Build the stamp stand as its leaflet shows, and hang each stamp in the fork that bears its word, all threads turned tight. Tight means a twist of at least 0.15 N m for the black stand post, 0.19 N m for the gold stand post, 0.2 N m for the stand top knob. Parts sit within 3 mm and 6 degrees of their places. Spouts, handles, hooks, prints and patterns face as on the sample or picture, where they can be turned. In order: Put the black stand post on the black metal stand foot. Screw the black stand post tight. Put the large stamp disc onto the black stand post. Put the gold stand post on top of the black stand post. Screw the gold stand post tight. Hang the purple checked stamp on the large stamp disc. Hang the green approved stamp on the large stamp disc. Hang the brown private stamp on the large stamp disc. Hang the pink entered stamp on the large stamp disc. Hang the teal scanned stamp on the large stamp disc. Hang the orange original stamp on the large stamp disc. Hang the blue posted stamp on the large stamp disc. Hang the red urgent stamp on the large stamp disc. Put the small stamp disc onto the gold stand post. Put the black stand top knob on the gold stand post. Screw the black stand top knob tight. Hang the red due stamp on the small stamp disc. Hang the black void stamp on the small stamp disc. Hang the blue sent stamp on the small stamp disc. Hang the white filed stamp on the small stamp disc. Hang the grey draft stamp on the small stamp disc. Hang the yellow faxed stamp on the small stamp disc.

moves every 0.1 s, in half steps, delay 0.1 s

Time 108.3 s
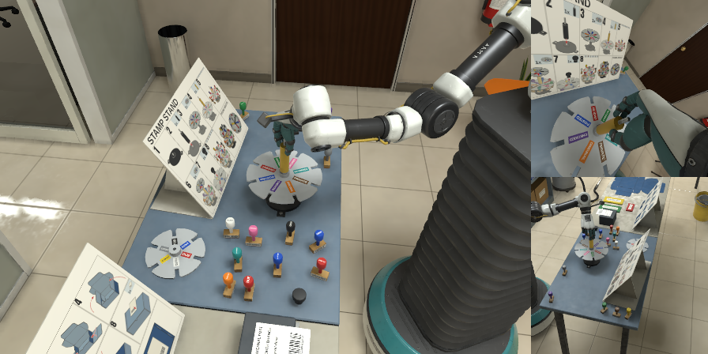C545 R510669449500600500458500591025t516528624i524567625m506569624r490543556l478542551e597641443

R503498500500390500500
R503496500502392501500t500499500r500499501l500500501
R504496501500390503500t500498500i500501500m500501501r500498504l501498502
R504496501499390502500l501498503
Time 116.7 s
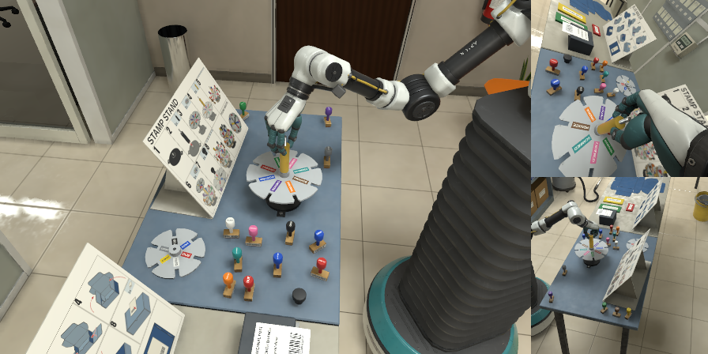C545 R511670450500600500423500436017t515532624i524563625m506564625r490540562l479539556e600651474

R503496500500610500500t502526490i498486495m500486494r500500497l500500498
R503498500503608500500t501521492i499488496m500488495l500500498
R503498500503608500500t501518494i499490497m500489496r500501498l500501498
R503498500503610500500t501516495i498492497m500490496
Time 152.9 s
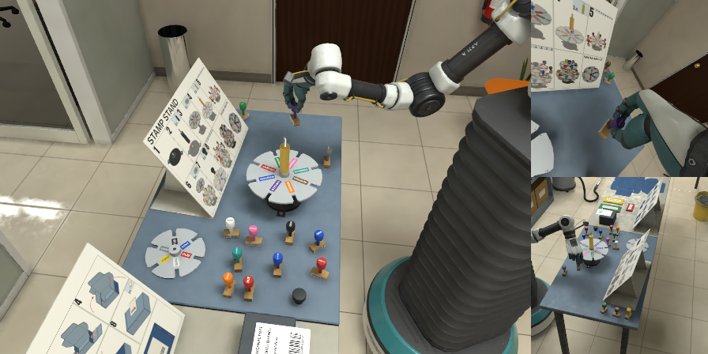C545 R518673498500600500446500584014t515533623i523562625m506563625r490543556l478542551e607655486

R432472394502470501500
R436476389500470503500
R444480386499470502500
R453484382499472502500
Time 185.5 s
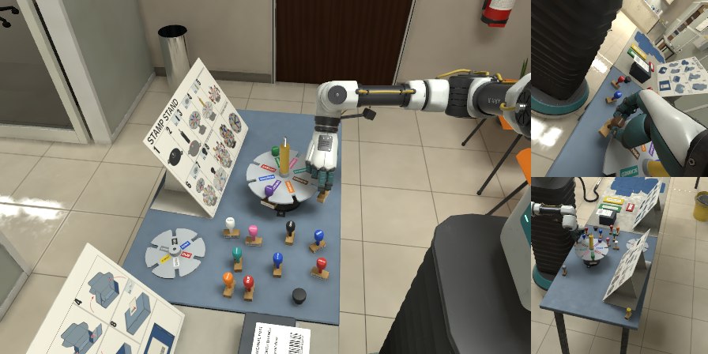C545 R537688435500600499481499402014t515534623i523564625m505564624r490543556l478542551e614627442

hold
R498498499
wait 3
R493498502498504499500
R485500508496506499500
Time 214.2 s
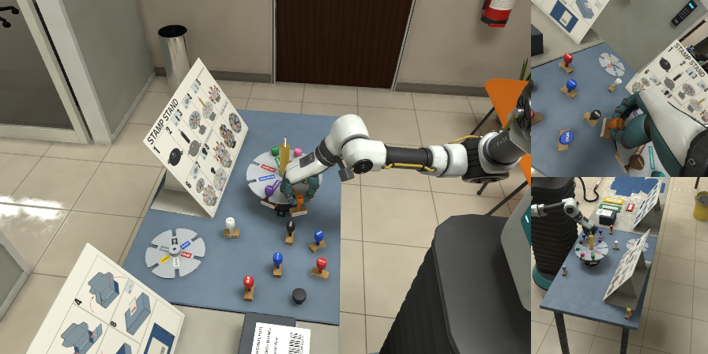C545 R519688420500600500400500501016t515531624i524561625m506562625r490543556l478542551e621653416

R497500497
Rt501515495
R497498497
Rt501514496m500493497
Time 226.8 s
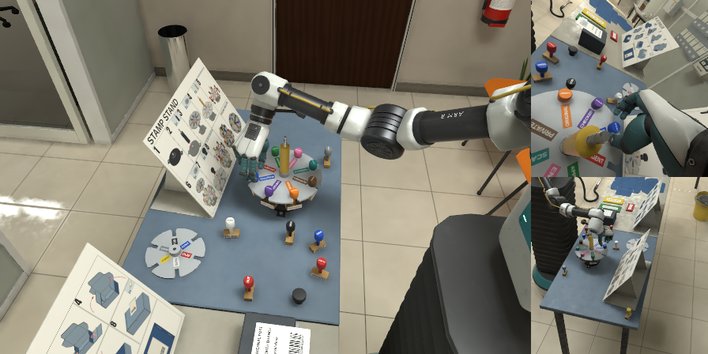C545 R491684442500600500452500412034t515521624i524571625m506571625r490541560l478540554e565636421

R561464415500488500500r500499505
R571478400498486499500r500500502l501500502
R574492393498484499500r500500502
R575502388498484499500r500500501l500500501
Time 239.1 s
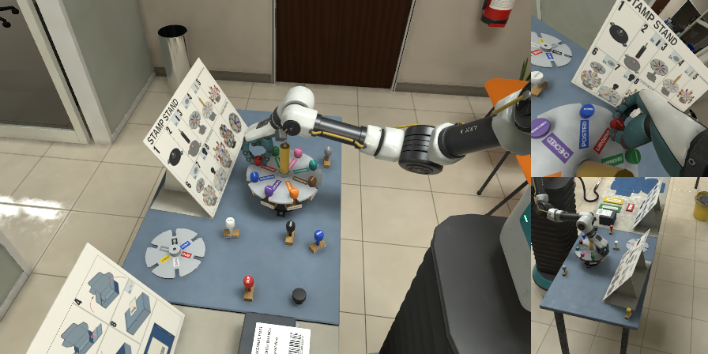C545 R492691460499600498404500528018t516529624i524562625m506562625r491541560l479540554e587649420

Rt500496500i500505500m500505500
Rt500498500i500504500m500505500r500500501
Rt500499500r500500502l500500502
Rm500501500r499500503
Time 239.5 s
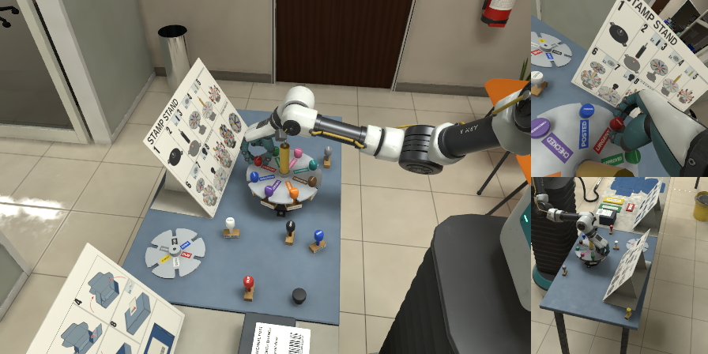C545 R492691460499600498404500528027t515525624i524568625m506568625r491540561l479540555e587649420

Rr499500503
Rr500500502l500500502
Rr500500502
hold
Rl501500501
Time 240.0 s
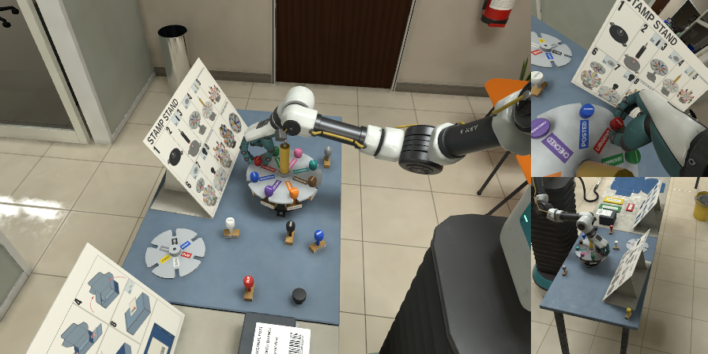C545 R492691460499600498404500528029t515525624i524568625m506569625r490540565l478540558e587649420

R501494498t500494500i500506500m500506500
R501482496503498500500
R501468498504500498500
R502458501504502498500
R503458505503504500500
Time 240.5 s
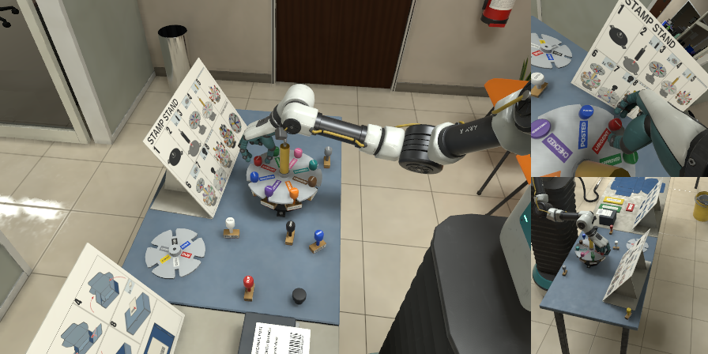C545 R492688460500600499404500528040t515520624i524574625m507575625r490540566l479539559e588648421

R504462511500508500500
R503468518500510500500
R501476517500510500500
R502486510
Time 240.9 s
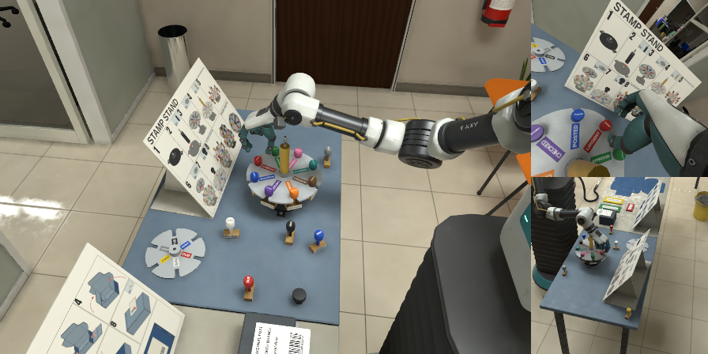C545 R492681463500600500405500533040t515519624i524574625m507575625r490540566l479539559e587646423

R502492504500504500500
hold
hold
hold
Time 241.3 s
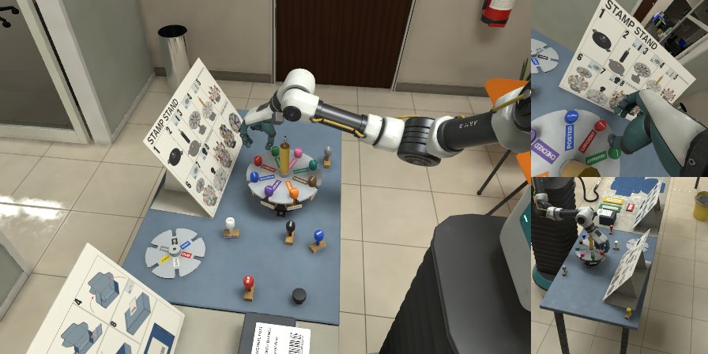C545 R492680464500600500407500536040t515519624i524574625m507575625r490540566l479539559e587646424

B500501504
B501503515
B501507530
B502511545
B502514558
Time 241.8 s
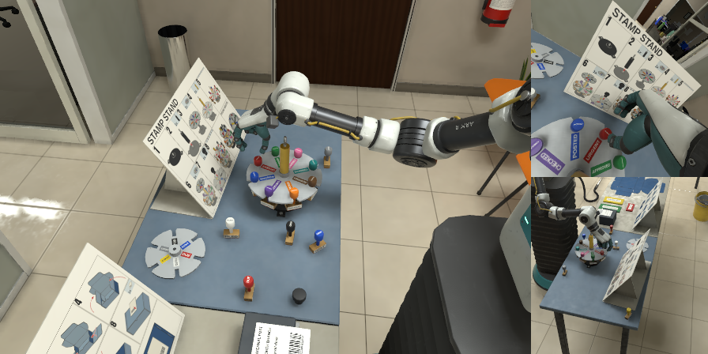C545 R486680459500600499405500532040t515519624i524574625m506575625r490540566l479539559e582646422

B503516567
B502517572
B502517571
B502516568
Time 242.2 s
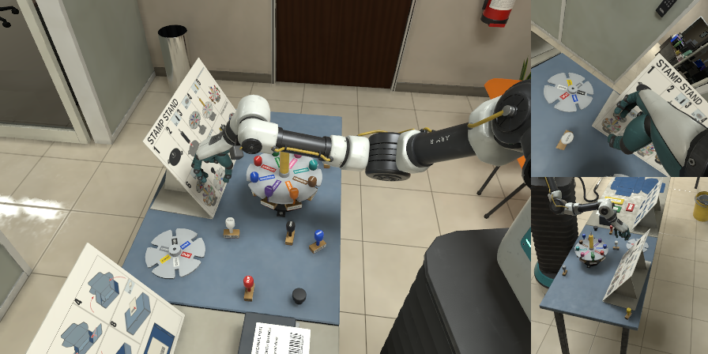C545 R461680427500600500401500513040t515519624i524574625m506575625r490540566l479539559e563646410

B503514559
B502512549
B501508535
B501504518
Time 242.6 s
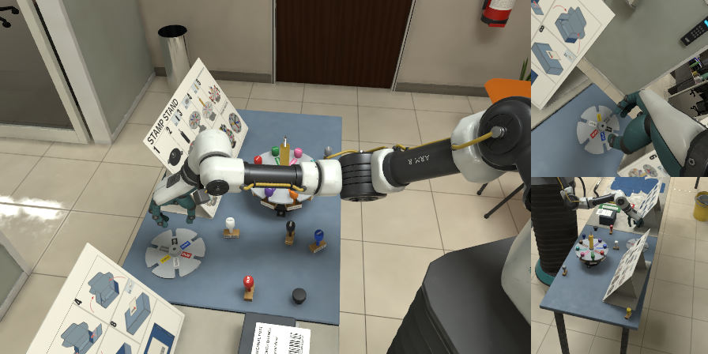C545 R444680394500600500400500495040t515519624i524574625m506575625r490540566l479539559e547646395

hold
hold
hold
hold
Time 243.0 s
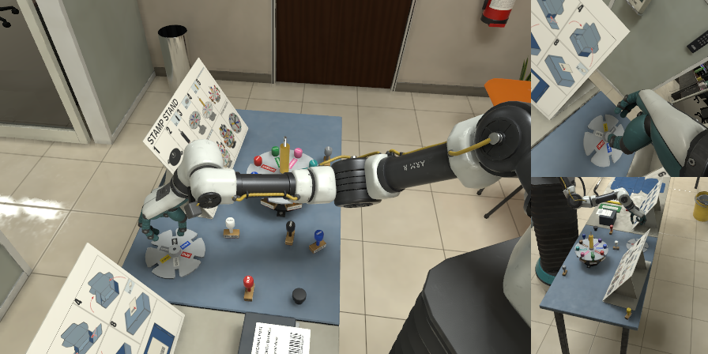C545 R441680388500600500400500492040t515519624i524574625m506575625r490540566l479539559e544645392

hold
R503478497
R503462500
R499452504502504501500
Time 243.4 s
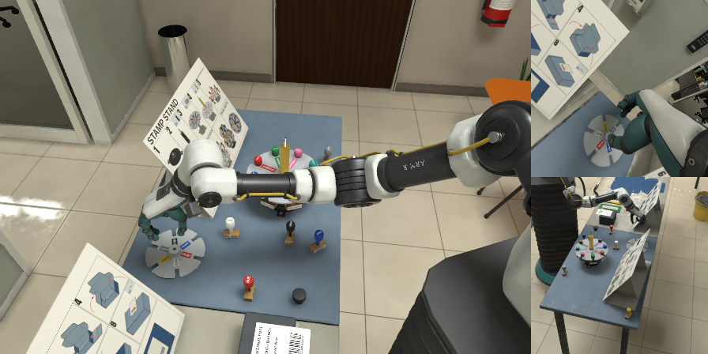C545 R442679388500600500400500492040t515519624i524574625m506575625r490540566l479539559e544645393

R496458507500508500500
R494480513500516500500
R493506520500522500500
R493540528500524500500
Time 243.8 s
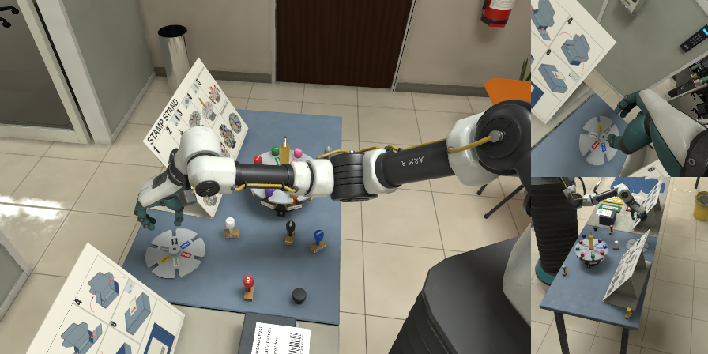C545 R441672390500600500400500498040t515519624i524574625m506575625r490540566l479539559e543643394

R493566530500524500500
R496592530500518500500
R494602529502512501500
R495600525502506501500
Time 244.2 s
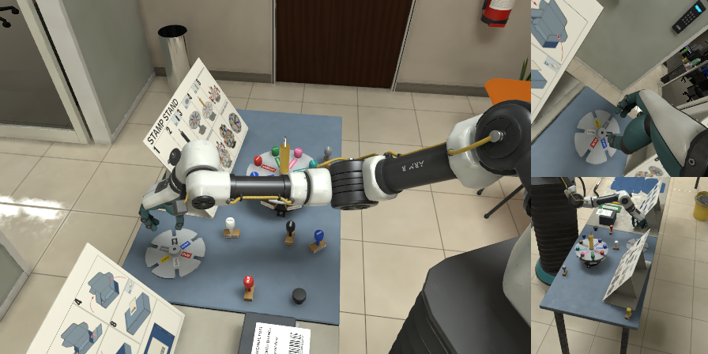C545 R439684396500600499401500513040t515519624i524574625m506575625r490540566l479539559e543646390

R495586519502504501500
R497568513
R500550506
R500532503
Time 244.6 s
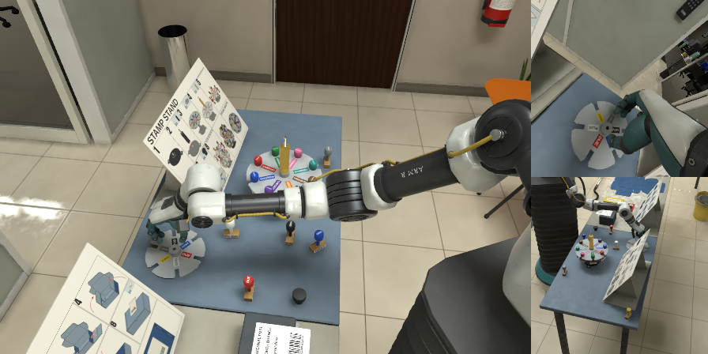C545 R437702400500600500401500516040t515519624i524574625m506575625r490540566l479539559e541647384

R502518501
hold
hold
hold
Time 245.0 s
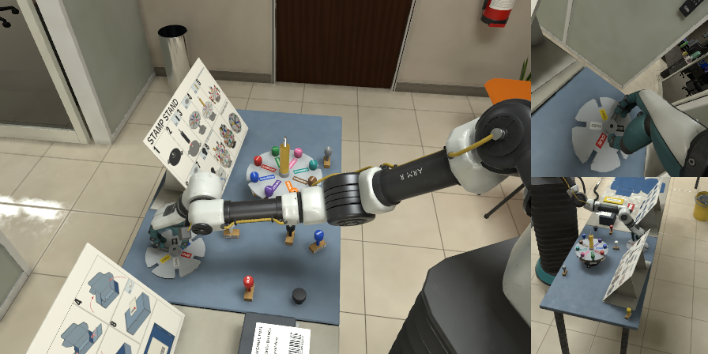C545 R437708401500600500401500516040t515519624i524574625m506575625r490540566l479539559e539648382

R504506498
R504516498
R504524498
R501524498t500506500i500495500m500494500
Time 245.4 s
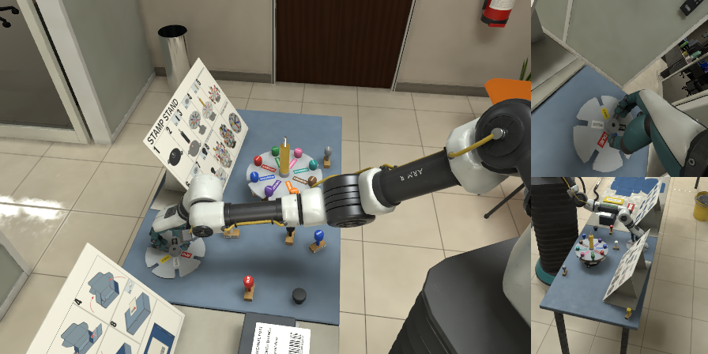C545 R437710401500600500401500516040t515519624i524574625m506575625r490540566l479539559e539648382

R501520498t500512500i500489500m500488500
R501514498t500511500i500489500m500488500
R503506500t500507498i499497499m500496498
R504504498t502518494i498495498m499494496r500500498l500500498
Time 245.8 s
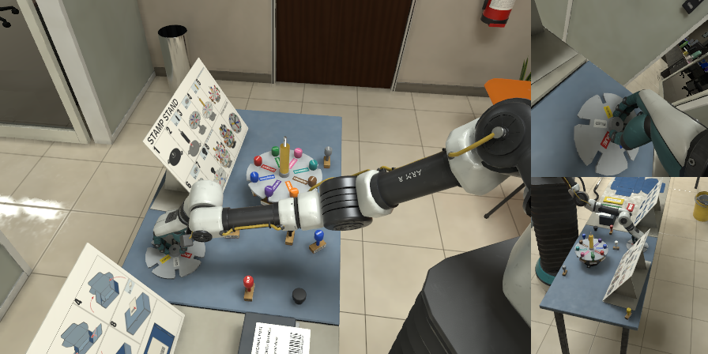C545 R437714401500600500401500516024t515526625i524565625m507565626r490540566l479539559e537647380

Rt503530488i498489496m499489494r500500497
Rt504531487i498486495m499486494r500500497l501500497
Rt504530488i498484495m500485494r500500497
Rr500500497l501501498
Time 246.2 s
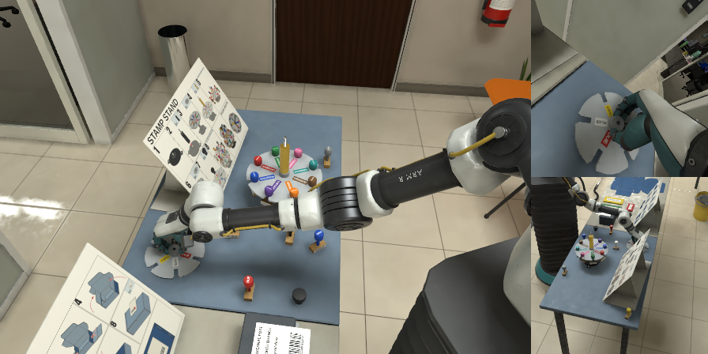C545 R437715401499600500401499516020t515530623i523566625m506566624r490540563l479540556e537647379

Rr500500497l500500498
R504490498r500500497l500500498
R505472497
R505442497500498500500r500501498l500501498
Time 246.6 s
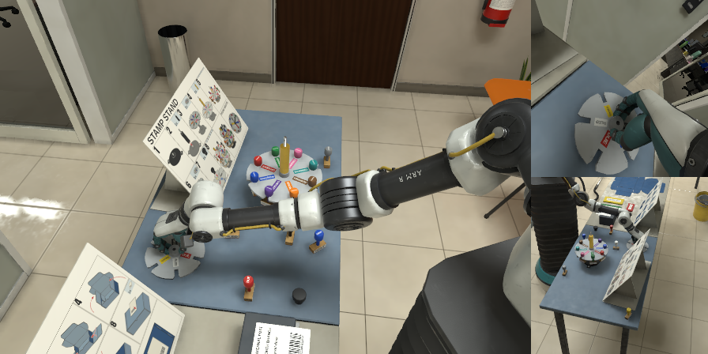C545 R437714401500600500401500516021t515530623i524566625m507566624r490540559l479540554e537647379

R509412492500494500500
R513390487500488500500
R520378483500482500500r500501498l500501499
R524372478500478500500
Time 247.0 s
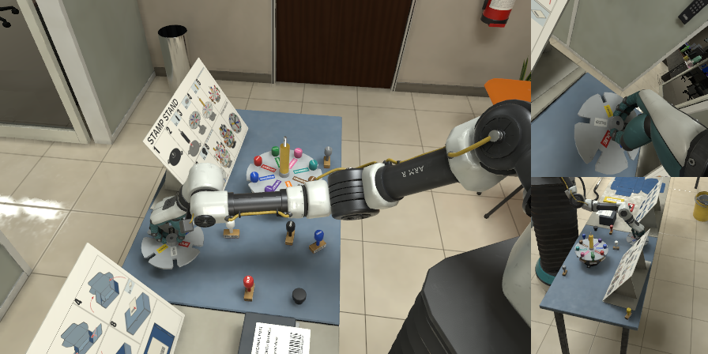C545 R439698400500600500401500511021t515530623i524566625m507566624r490541558l479541552e542648386

R526374478500476500500
R528372476498472499500t503530487r499502499
R526374478498472499500
R525380479498472499500
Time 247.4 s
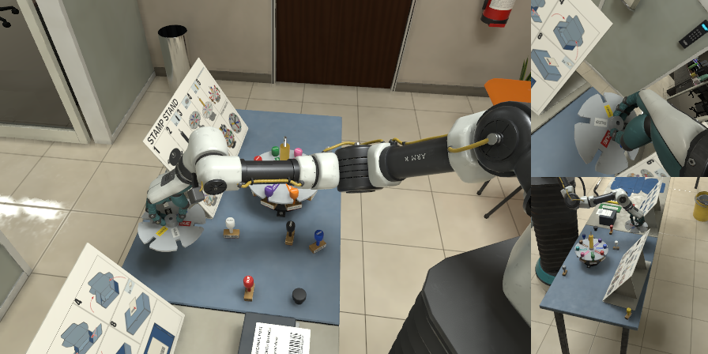C545 R443673395499600500400499494020t515530623i524566625m507566624r490542556l478542551e547642399

R524392481500474500500
R521408484500478500500
R517426486498482499500
R512448489498488499500
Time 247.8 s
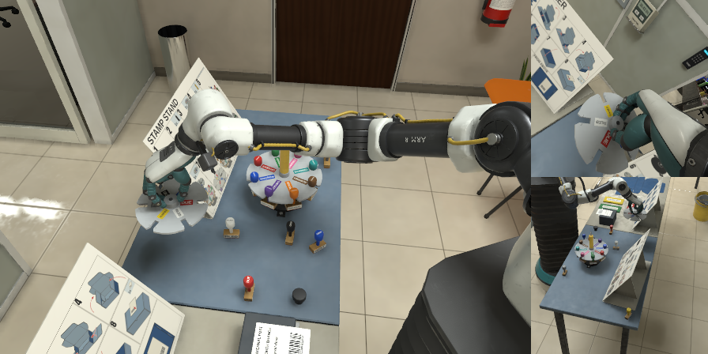C545 R448654392499600500402499478020t515530623i524566625m507566624r490543556l478542551e547632410

R508466494
R505480497500496500500
hold
hold
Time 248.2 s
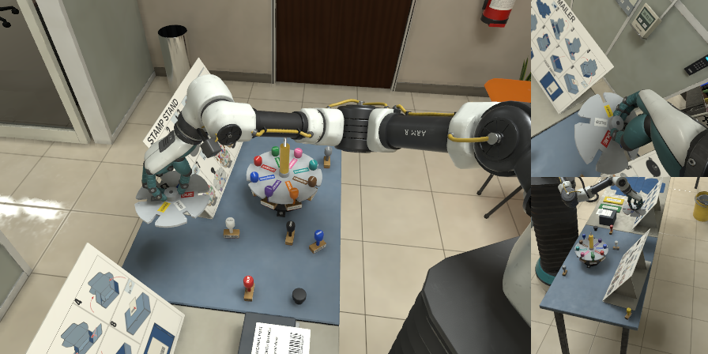C545 R449649391500600500404500473020t515530623i524566625m507566624r490543556l478542551e547627413

hold
hold
hold
R500496497
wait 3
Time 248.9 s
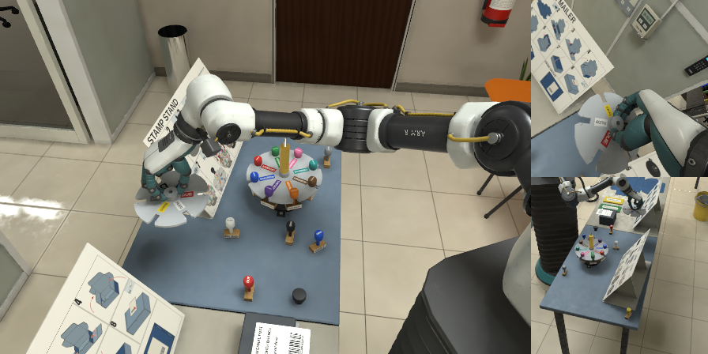C545 R449649391500600500404500473020t515530623i524566625m507566624r490543556l478542551e546627413

hold
B500501494
B500503482
B501505469
B501506457
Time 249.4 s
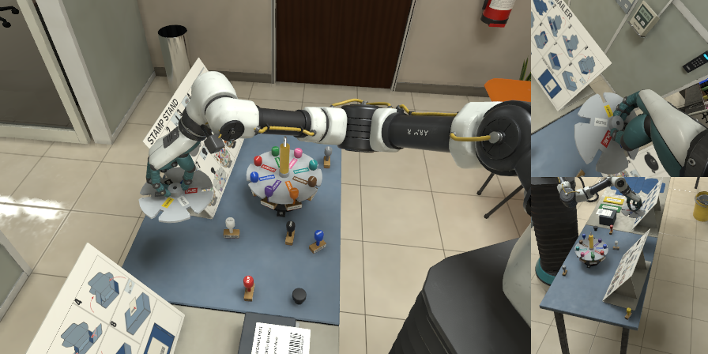C545 R451649396500600500403500477020t515530623i524566625m507566624r490543556l478542551e549627414

B501508447
B502509437
B502510431
B502511425
